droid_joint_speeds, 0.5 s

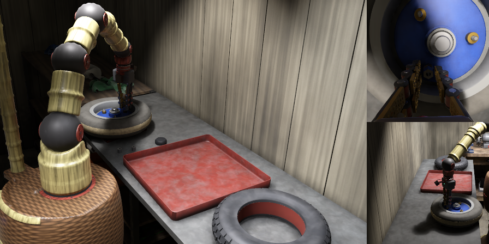R joints -30 31 24 69 0 56 -163, 631 352 111, 0 0 -100, -22 97 0, 25. Torso joints 250. Base. Camera -600 -960 849, 72 55 -42, 62 -78 3

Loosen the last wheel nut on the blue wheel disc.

[0.00, 0.02, -0.01, -0.02, 0.01, 0.02, 1.89, 0.81, 0.000, 0.000, 0.000, 0.000]
